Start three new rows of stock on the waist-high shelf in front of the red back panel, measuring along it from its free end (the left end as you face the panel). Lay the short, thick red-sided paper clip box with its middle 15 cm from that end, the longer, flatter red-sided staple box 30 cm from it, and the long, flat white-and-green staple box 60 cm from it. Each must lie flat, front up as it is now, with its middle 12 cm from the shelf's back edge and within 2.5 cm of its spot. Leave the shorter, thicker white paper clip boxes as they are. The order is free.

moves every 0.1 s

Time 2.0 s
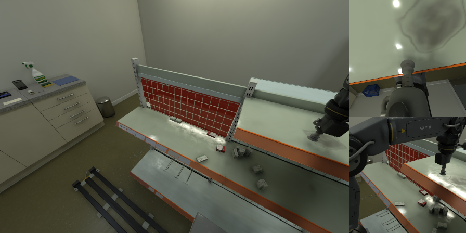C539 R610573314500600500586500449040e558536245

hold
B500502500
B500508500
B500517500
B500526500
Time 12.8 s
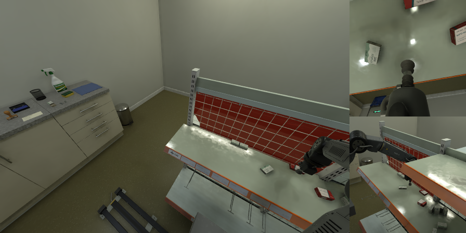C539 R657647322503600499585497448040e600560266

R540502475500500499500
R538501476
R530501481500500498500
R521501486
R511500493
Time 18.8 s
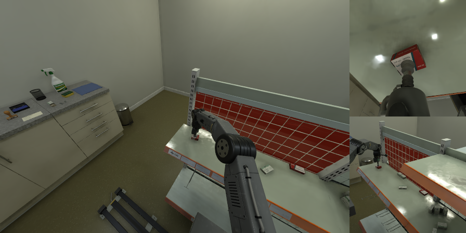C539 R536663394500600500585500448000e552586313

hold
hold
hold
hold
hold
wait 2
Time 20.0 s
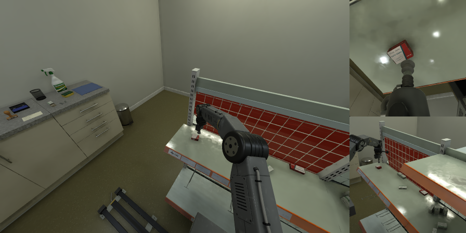C539 R543650391500600502580501440040e555578308

R543484481501512500500
R547493479501512500500
R548497479502512500500
R549499479502512500500
R548501479501513500500
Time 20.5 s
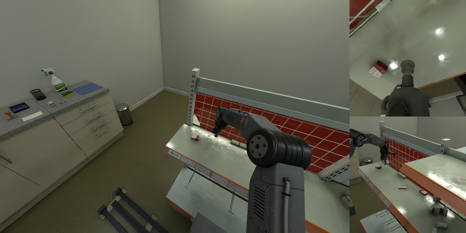C539 R570647380500600505563504423040e566565298

R548501479501513500500
R548500479501512500500
R548500479501512500500
R548501479501512500500
R548500479502512500500e519496486
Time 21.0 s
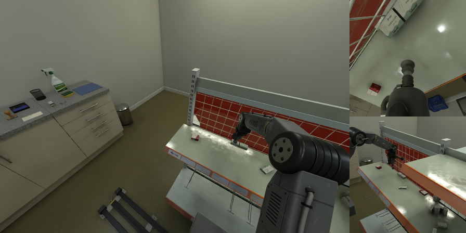C539 R597647369501600507543506410040e575560290

R548500479502512500500
R548501479501512500500
R548501479501512500500
R548500479502512500500
R548500479502512500500
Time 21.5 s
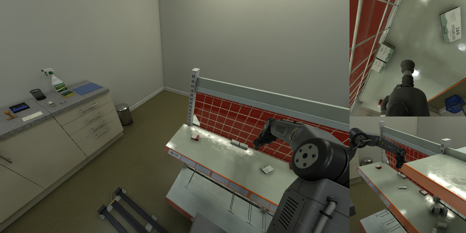C539 R624647357503599510521509403040e584560284

R548501479501512500500
R548501479501512501500
R548500479502512500500
R547500479502512500500
R548501479501512500500
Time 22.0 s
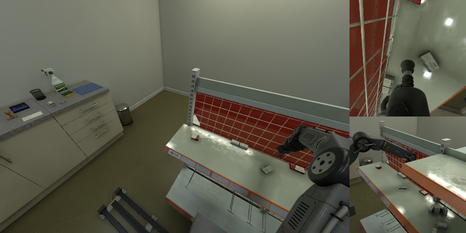C539 R651647346505599512498512401040e594564280

R548501479501512500500
R547500480502512500500
R545500480502513500500
R537501484502513500500
R526501488501511499500
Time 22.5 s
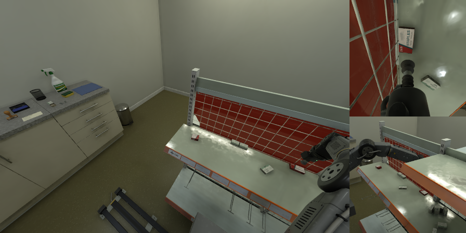C539 R674648336507599513474515404040e605572278

R513500494501507499500
hold
hold
hold
R501508501500500500460
R501517503
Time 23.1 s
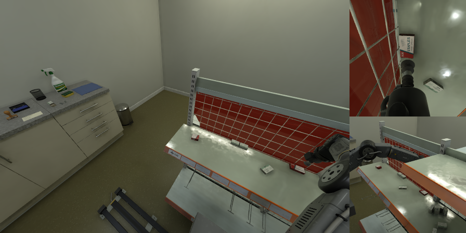C539 R676649335508599514471515406040e606574278

R502526504
R502530504
R502528503
R502522503
R502516502
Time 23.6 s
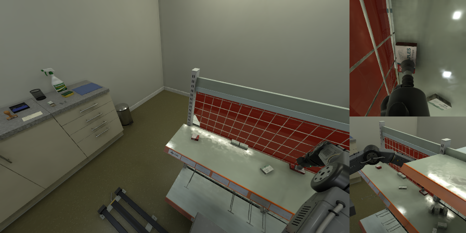C539 R677663337508599513471515406000e609582281

R501511501
R500502500
R499494499e501496496
R496482498
R493471498
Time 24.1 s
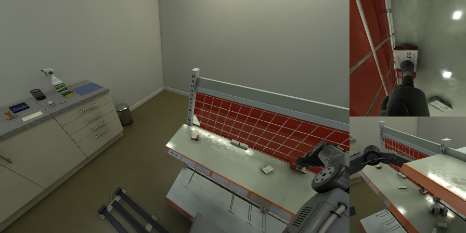C539 R677662337508599514470515406000e609581280

R485473501
R481480504
R487489503
hold
hold
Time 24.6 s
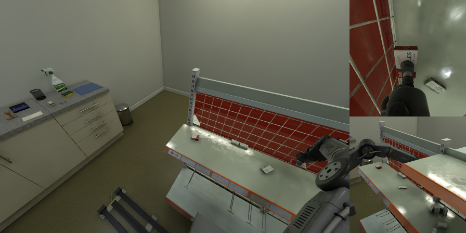C539 R671653338508599513470515406000e604572279

hold
hold
R489500504499500500500
R477500509498500501500
R465499513498500501500
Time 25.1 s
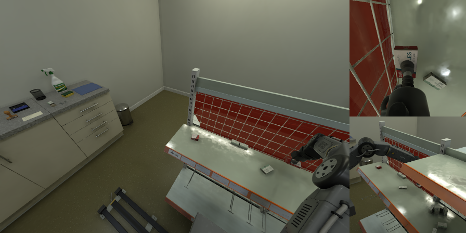C539 R664653340507599512470513405000e602571280

R458499516498500502500
R453500518498500502500
R452500518498500501500
R452499518498500501500
R451499518498500502500
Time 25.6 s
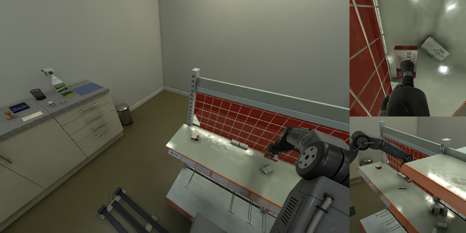C539 R637653350505600508470509405000e589563284

R451501518498500502500
R452500518498500501500
R452500518498500501500
R452500518498500502500
R451499519498500502500e484498507
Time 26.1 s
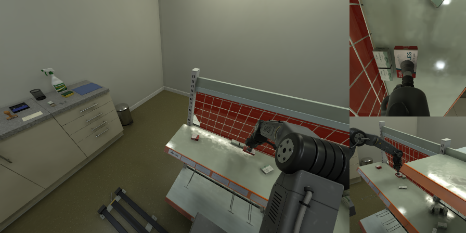C539 R610653360502600504470505405000e577560288

R451500519498500501500
R452500518498500501500
R451500518
R451501518499500502500
R452503518498500502500
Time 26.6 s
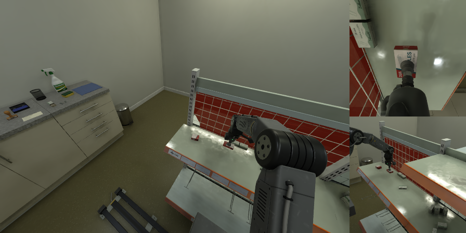C539 R583653369500600501470501405000e567561294

R456510517
R461518515
R476523509
R490524503
R498518500
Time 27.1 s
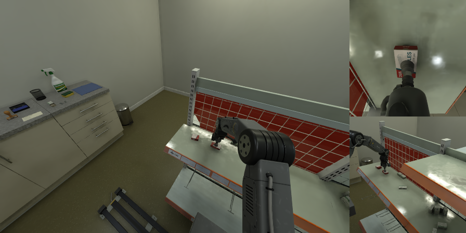C539 R569664374500600500470500405000e560567301

R500511500500500500530
R500506500
hold
hold
hold
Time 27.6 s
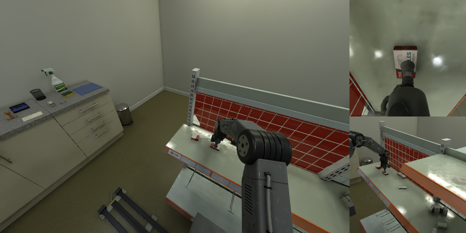C539 R569666374500600500470500405040e560569302

hold
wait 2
R500489500
R500476499
R496464493
R492457487
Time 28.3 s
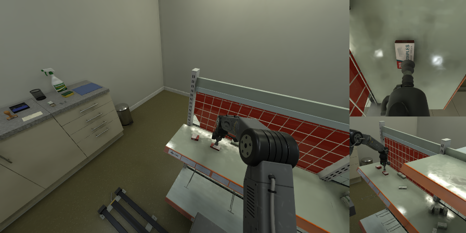C539 R568656373500600500470500405040e559564297

R486458478
R482464472
R483474473
R487483479
R493492489
